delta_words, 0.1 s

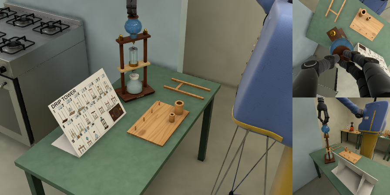R -75 600 1694, -1 100 -2, -8 -2 -100, 3, tips 0 -16 176, 15 14 178, -15 4 177. Base. Camera 1136, 0 57 82, 100 0 0

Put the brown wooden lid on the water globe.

R right 0 close 3t500503499i500494498m500499499
